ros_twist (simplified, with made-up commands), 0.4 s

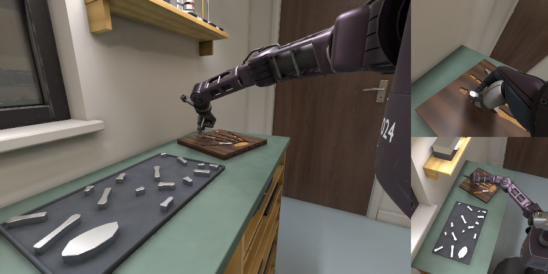R 564 -582 63, 33 -6 -94, -19 -98 -1, 3, tips 13 27 105, 14 47 106, 6 37 59, -8 34 52, -18 34 47. Base. Camera 202 182 260, 40 -88 -26, -91 -40 -2

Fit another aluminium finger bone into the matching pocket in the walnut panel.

twist: {linear: {x: -0.003, y: -0.026, z: -0.013}, angular: {x: -0.01, y: 0.00, z: -0.06}}
gripper: {position: 0.000}
thumb: {thumb_x: 0.000, thumb_y: 0.000, thumb_z: 0.000}
index: {index_x: 0.000, index_y: 0.000, index_z: 0.000}
middle: {middle_x: 0.000, middle_y: 0.000, middle_z: 0.000}
ring: {ring_x: 0.000, ring_y: 0.000, ring_z: 0.000}
little: {little_x: 0.000, little_y: 0.000, little_z: 0.000}
cmd_vel: {linear: {x: 0.000, y: 0.000}, angular: {z: 0.000}}
